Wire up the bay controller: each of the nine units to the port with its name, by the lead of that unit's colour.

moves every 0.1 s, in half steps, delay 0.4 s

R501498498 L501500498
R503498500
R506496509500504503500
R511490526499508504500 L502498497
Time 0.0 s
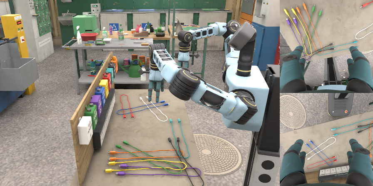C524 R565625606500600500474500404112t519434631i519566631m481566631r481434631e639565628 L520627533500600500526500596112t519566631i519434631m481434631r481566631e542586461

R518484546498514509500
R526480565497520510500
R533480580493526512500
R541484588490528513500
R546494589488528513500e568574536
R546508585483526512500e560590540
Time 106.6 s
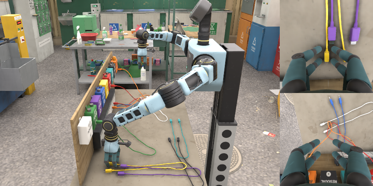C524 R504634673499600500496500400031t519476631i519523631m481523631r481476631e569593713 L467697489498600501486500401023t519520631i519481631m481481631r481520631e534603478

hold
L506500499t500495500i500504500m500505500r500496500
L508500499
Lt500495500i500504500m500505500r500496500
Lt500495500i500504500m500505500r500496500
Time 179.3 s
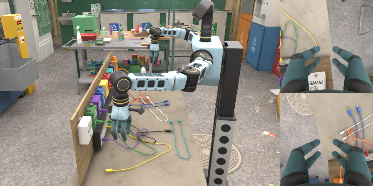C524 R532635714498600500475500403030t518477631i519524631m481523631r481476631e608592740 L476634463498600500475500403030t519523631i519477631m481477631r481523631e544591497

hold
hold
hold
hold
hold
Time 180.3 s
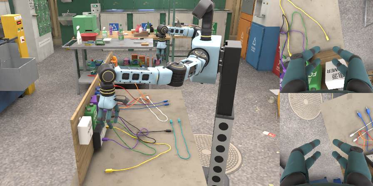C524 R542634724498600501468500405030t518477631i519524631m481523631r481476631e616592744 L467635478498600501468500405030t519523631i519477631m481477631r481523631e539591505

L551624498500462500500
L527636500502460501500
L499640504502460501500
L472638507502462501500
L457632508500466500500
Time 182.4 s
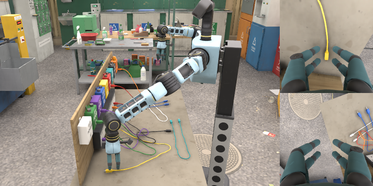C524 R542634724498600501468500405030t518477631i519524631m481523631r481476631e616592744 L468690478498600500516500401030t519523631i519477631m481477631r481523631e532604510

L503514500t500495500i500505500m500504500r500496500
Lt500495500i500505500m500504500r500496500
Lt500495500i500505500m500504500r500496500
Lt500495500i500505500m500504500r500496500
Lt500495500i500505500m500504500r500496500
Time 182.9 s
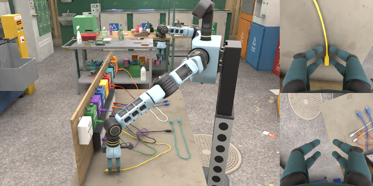C524 R542634724498600501468500405030t518477631i519524631m481523631r481476631e616592744 L469697478498600500511500401013t519514631i519485631m481483631r481517631e530609513

Lt500495500i500505500m500499500r500501500
Lt500495500i500506500m500499500r500501500
Lt500494500i500506500
Lt500494499i500507499
L503502500t500496498i500505498m500502499r500497499
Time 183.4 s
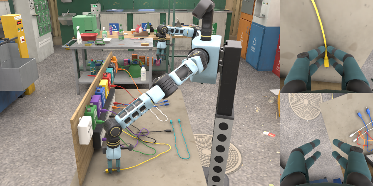C524 R542634724498600501468500405030t518477631i519524631m481523631r481476631e616592744 L469697478498600500511500401000t519507631i519491631m481487631r481514631e530609513

Lt500481489i500528484m500525488r500475488
Lt500468476i500544462m500542469r500457469
Lt500461466i500551443m500549452r500451452
L503498500
L503492500t500463468
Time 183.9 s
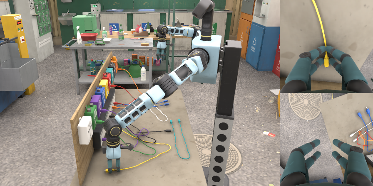C524 R542634724498600501468500405030t518477631i519524631m481523631r481476631e616592744 L469697478498600500511500401000t519506633i519492633m481487631r481513631e530609513

L503480500i500550444
L503466500
L503458502
L503456502
L503464502e508476489
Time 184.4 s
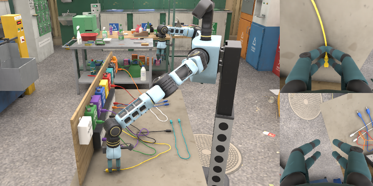C524 R542634723498600501468500405030t518477631i519524631m481523631r481476631e616592744 L469696478498600500511500401000t519503631i519493632m481489630r481511630e530608512

L502476501500502500500
L503486500
L502492501
hold
hold
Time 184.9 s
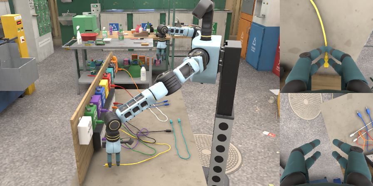C524 R542634724498600501468500405030t518477631i519524631m481523631r481476631e616591744 L469688478498600500510500401000t519503631i519493632m481489630r481511630e533602509

hold
L507490500
L512478501
L526450502
L539424504
L554394508
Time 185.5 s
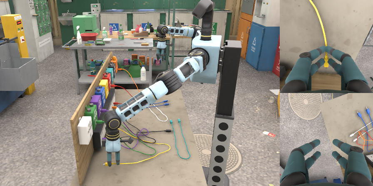C524 R542634724498600501468500405030t518477631i519524631m481523631r481476631e616591744 L469687478498600500510500400000t519503631i519493632m481489630r481511630e534602509

L563376512
L565368526
L561370546e584514475
L553380572e564518485
L542392597
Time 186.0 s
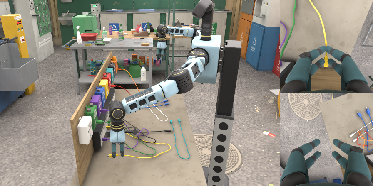C524 R542634723498600501468500405030t518477631i519524631m481523631r481476631e616591744 L477670479498600500510500400000t519503631i519493632m481489630r481511630e551597499

L531410618
L520432633501502498500
L509456644501506498500
L497478653503508500500
L488494659503508500500
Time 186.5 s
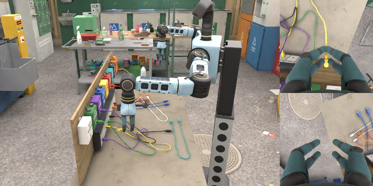C524 R542634724498600501468500405030t518477631i519524631m481523631r481476631e616592744 L487646495497600499510499401000t519503631i519494632m481489630r481511630e565600495

L483504662502508501500
L482508664503508502500
L482510664503510502500
L482510664503510502500
L483512662502510501500e398472559
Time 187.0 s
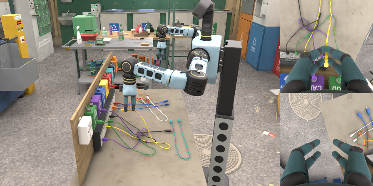C524 R542634724498600501468500405030t518477631i519524631m481523631r481476631e616592744 L486640527496600498506498400000t519503631i519494632m481489630r481511630e557597497

L481512661503508502500e394472571
L479512657503508502500e401468578
L471514641503508502500e408474586
L463514620e420484583
L456514585503504500500e438492573
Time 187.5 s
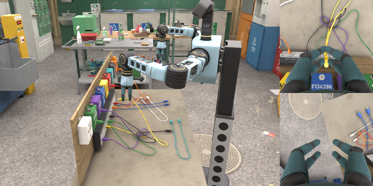C524 R542634724498600501468500405030t518477631i519524631m481523631r481476631e616591744 L480642562494600499499498400000t519503631i519494632m481489630r481511630e536592507

L456514555503504500500
L464512528
L476506512
hold
hold
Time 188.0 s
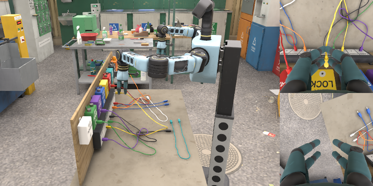C524 R542635724498600501468500405030t518477631i519524631m481523631r481476631e616591744 L471646586494600499495499400000t519503631i519494632m481489630r481511630e520588523

hold
hold
hold
L501500498
L501502496
hold
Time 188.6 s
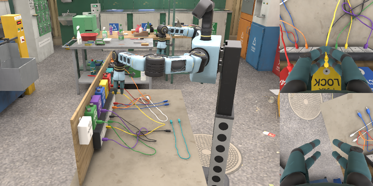C524 R542634724498600501468500405030t518477631i519524631m481523631r481476631e616591744 L468646587493600500494500400000t519503631i519494632m481489630r481511630e518588525

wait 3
L491498498501500498500
L481498498501500496500
L478498499
L481500498
L487500500
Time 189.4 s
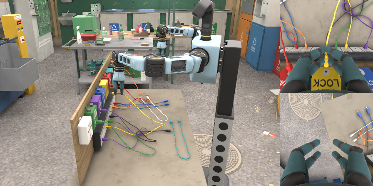C524 R542634724498600501468500405030t518477631i519524631m481523631r481476631e616591744 L468647587494600500494500400000t519503631i519494632m481489630r481511630e518588525

L490498500
L491498498
L491498498
L488500499
L486502499
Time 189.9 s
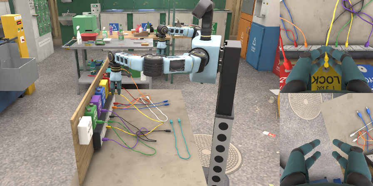C524 R542634724498600501468500405030t518477631i519524631m481523631r481476631e616591744 L464647587496600501494500400000t519503631i519494632m481489630r481511630e516588528

L484502498
L482504497
L481502496
L480504497
L482504497
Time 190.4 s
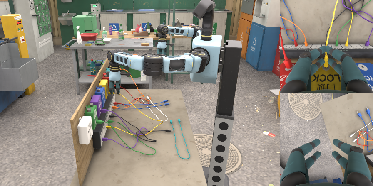C524 R542634724498600501468500405030t518477631i519524631m481523631r481476631e616591744 L463646587496600500494500400000t519503631i519494632m481489630r481511630e516588529

hold
L491504496
L495504496
hold
L495502496
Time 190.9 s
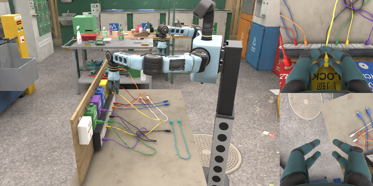C524 R543634724497600501468500405030t518477631i519524631m481523631r481476631e616591744 L461646587496600501494500400000t519503631i519494632m481489630r481511630e515589531

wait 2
L501502496
L506502495
hold
L506502495
Lr500453453
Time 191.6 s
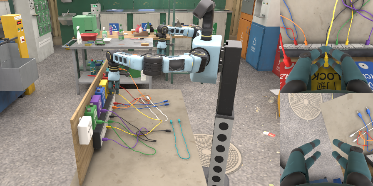C524 R542634724498600501468500405030t518477631i519524631m481523631r481476631e616591744 L462646587495600500494500400000t519503631i519494632m481489630r481511630e515589530

L505502496
hold
hold
Lt500468473i500546452m500545459r500456459
Lt500486489i500528479m500528482r500472482
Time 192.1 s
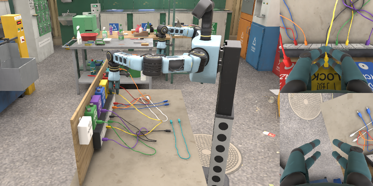C524 R542635724498600501468500405030t518477631i519524631m481523631r481476631e616591744 L462646587495600501494500400000t519503631i519494632m481489630r481511630e516588529

Lt500511499i500496496m500500498r500501498
Lt500520501i500483500m500488501r500512501
Li500481501m500487501r500514501
Li500486502m500488501r500513501
Lm500495500r500505500
Li500498500m500499500
Lm500501500r500499500
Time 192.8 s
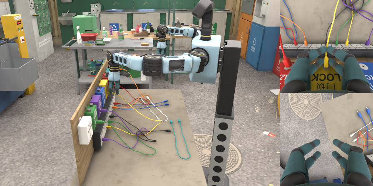C524 R542634724498600501468500405030t518477631i519524631m481523631r481476631e616591744 L462647587495600501494500400014t519516631i519487630m481483630r481516630e516589529

hold
L504496498m500501500
L507492498
L516484499500504500500
L528472503500510500500
L549464514500524500500
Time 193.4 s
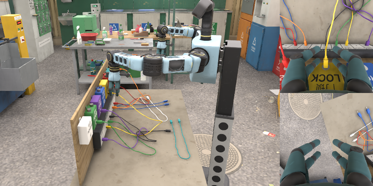C524 R542634724498600501468500405030t518477631i519524631m481523631r481476631e616591744 L462647587495600501494500400030t519523631i519477631m481476631r481524631e516589529

L573464530498542499500
L596478549498564499500
L610498563498584499500e499490504
L620520573500598497500
L622540577500604497500
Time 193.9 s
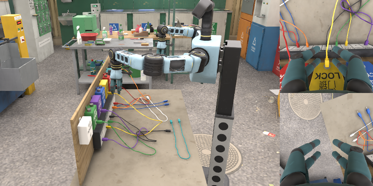C524 R542634724498600501468500405030t518477631i519524631m481523631r481476631e616591744 L468642588495600501486500401030t519523631i519477631m481477631r481524631e518587526

L620554580500606497500
L616566579500606497500
L612572581500608497500
L609578582500608497500
L609582584501608498500e466530592
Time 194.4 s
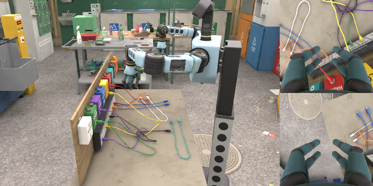C524 R542634724498600501468500405030t518477631i519524631m481523631r481476631e616592744 L491644603496600502429499430030t519523631i519477631m481477631r481524631e516587529

L608586586501608498500e470532610
L608586589501606498500e474534621
L609586592501606498500
L604586591501606498500
L596586585500606500500
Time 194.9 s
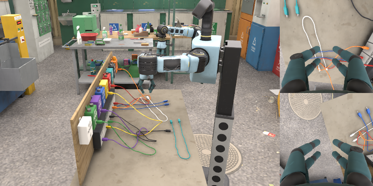C524 R542634724498600501468500405030t518477631i519524631m481523631r481476631e616592744 L514661621499600502400499502030t519523631i519477631m481477631r481524631e508593547

L579584572502600501500
L558576553503588500500
L535562534503568500500
L515542516503544500500
L505524506503524500500
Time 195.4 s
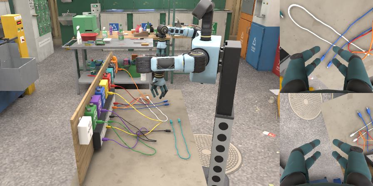C524 R542635724498600501468500405030t518477631i519524631m481523631r481476631e616592744 L537681642501600500437501578030t519523631i519477631m481477631r481524631e508602575

hold
hold
hold
hold
L501516498502502501500t500494500i500505500m500505500r500495500
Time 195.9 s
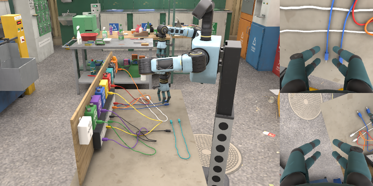C524 R542635724498600501468500405030t518477631i519524631m481523631r481476631e616592744 L541690647502600500466500594030t519523631i519477631m481477631r481524631e510607582

L500532500502506501500
L500538500t500494500i500505500m500505500
L501534498t500494500i500505500m500505500r500496500
L501522498t500494500i500505500m500505500r500496500
Lt500494500i500505500m500505500r500496500
Lt500494500i500505500m500505500r500496500
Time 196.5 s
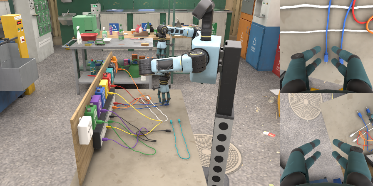C524 R542635724498600501468500405030t518477631i519524631m481523631r481476631e616592744 L541693647502600501468500595021t519518631i519481631m481480631r481520631e511609583

Lt500494500i500505500m500505500r500496500
L502502497t500494500i500505500m500505500r500496500
Lt500494500i500505500m500500499r500501500
Lt500494500i500505500r500501500
Lt500494499i500506499m500500499
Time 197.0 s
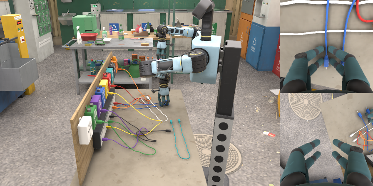C524 R542635724498600501468500405030t518477631i519524631m481523631r481476631e616592744 L541697647502600501468499595004t519509631i519488631m481487631r481515631e511611583

L501504496498500499500i500507499
L501504496t500490495i500514494m500510496r500488496
Lt500475484i500535476m500532481r500467480
Lt500464470i500548454m500545461r500454460
Lt500461466i500550446m500547454r500452453
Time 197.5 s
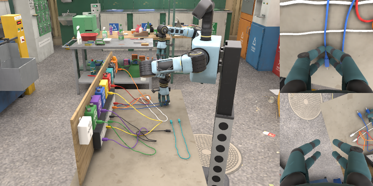C524 R542635724498600501468500405030t518477631i519524631m481523631r481476631e616592744 L541697647501600501468499595000t519505633i519490632m481487631r481515631e511611583

Lt500463467i500549447
L502496497
L502488497
L502474497
L501462498
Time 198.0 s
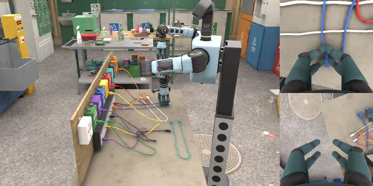C524 R542635724498600501468500405030t518477631i519524631m481523631r481476631e616592744 L541697647502600500468500595000t519503631i519492632m481490630r481512630e511611583

L501458498
L501460498
L501470498
L501480498
hold
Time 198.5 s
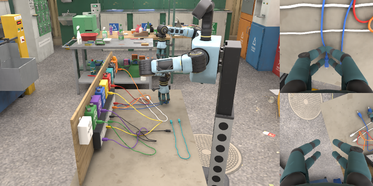C524 R542635724498600501468500405030t518477631i519524631m481523631r481476631e616592744 L541692647502600501468500595000t519504631i519492632m481490630r481512630e510608582

hold
hold
hold
hold
hold
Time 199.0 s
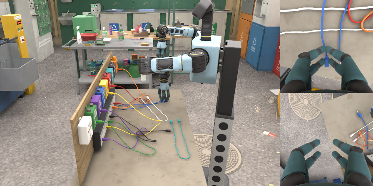C524 R542635724498600501468500405030t518477631i519524631m481523631r481476631e616592744 L541688647502600501468500595000t519503631i519492632m481490630r481512630e510606582

L501500496
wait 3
L498492493500494500500
L493484490500484500500
L484464478502464501500e490476473
L478444466502444501500
L469420454500422500500
L464406445500406500500
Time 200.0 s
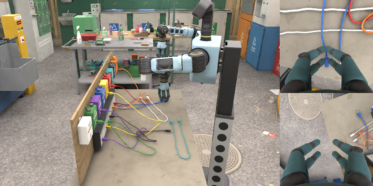C524 R542635724498600501468500405030t518477631i519524631m481523631r481476631e616592744 L541687646502600501465500594000t519504631i519492632m481490630r481512630e509605581

L459398442498396499500
L456400439498392499500
L451410438498390499500
L445424434497388500500t500466470e508462416
L436444429497388500500e513468412
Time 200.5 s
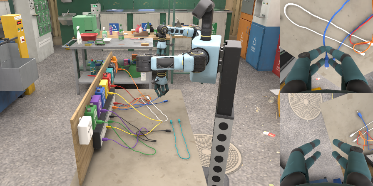C524 R542635724498600501468500405030t518477631i519524631m481523631r481476631e616592744 L534670637501600502420499560000t519503631i519492632m481490630r481512630e506597567

L429460424498390499500e520476410
L422470424500390500500
L419474424500390500500
L417480428498390499500
L419486432498390499500
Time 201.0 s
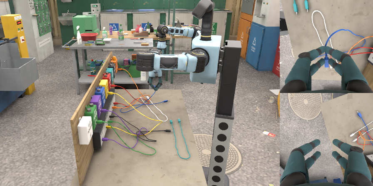C524 R542635724498600501468500405030t518477631i519524631m481523631r481476631e616592744 L521655623499600502402500481000t519501630i519492631m481490630r481512630e509589547

L423504442498392499500
L426522452499398502500
L423540462499414502500
L417548468499434502500e500516497
L415554474499458502500e495512506
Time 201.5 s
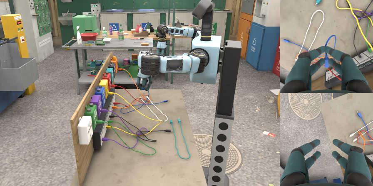C524 R542634724498600501468500405030t518477631i519524631m481523631r481476631e616592744 L503651608499600501447501415000t519501630i519492631m481490630r481512630e514589532

L418562479499478502500
L437580488
L454596495500498503500
L463602500
L464596505
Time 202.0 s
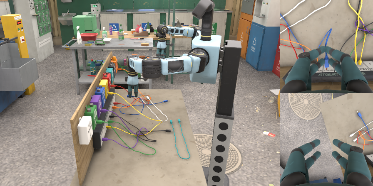C524 R542635724498600501468500405030t518477631i519524631m481523631r481476631e616592744 L486662601499600500492500400000t519501630i519492631m481490630r481512630e514593531

L460574507
L457552508
L465530506502502501500
L478516506
hold
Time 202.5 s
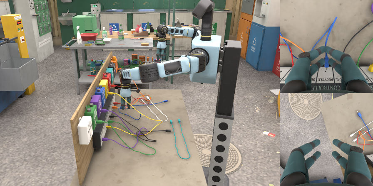C524 R542634724498600501468500405030t518477631i519524631m481523631r481476631e616592744 L476682601499600500494500400000t519501630i519492631m481490630r481512630e511601538

L497500500
hold
hold
L494504501501502506500
L486508502500502510500
